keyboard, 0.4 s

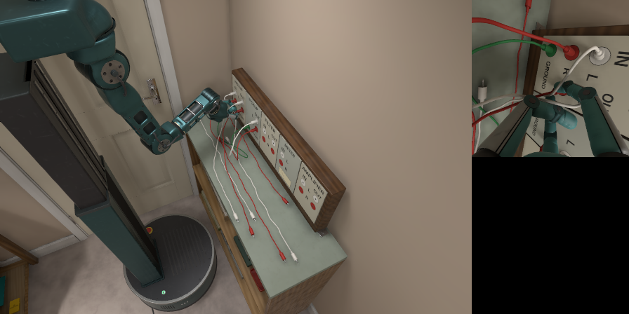R -29 884 1004, 60 59 54, 70 -71 0, 25, tips 0 30 106, 14 8 153, -14 8 153. Base. Camera 1864, -2 77 64, 100 2 0

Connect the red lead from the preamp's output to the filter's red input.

> x9 index -8 -5 -2 middle 9 -5 -2
